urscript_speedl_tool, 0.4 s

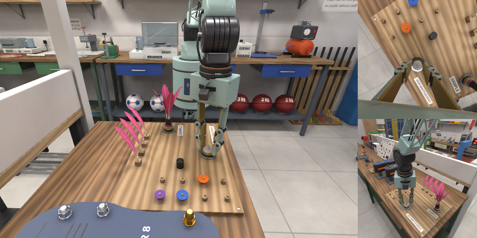R 102 370 526, 0 100 0, -79 0 61, 41. Camera 411, 0 46 89, 100 0 0

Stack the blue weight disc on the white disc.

speedl(in_tool([0.020, -0.004, -0.056, 0.00, 0.00, 0.00]), a=5)
rq_move(196)
